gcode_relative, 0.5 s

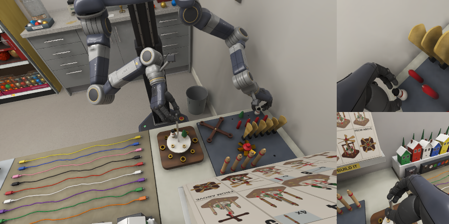R 499 42 233, 39 51 -76, 79 -61 0, 17, tips 15 31 124, 24 63 125, 6 63 126, -10 40 66, -21 39 60. L 413 491 46, -5 10 -99, -16 -98 -9, 28, tips 14 -26 124, 24 -68 125, 6 -68 125, -10 -40 66, -22 -39 59. Base. Camera 883 -16 708, -65 5 -76, 19 98 -9

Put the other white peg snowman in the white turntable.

T1 G91 G1 X0.0 Y0.0 Z0.0 A0.0 B0.0 C0.0 S15.0
T1 M100 (thumb) 0.0 2.6 0.0
T1 M100 (index) 0.1 -3.2 -0.1
T1 M100 (middle) 0.0 -3.3 0.0
T2 G91 G1 X-0.5 Y0.2 Z-13.2 A0.0 B0.0 C0.0 S26.2
T2 M100 (thumb) 0.8 -2.2 0.0
T2 M100 (index) -0.5 2.5 0.0
T2 M100 (middle) 0.0 2.0 0.0
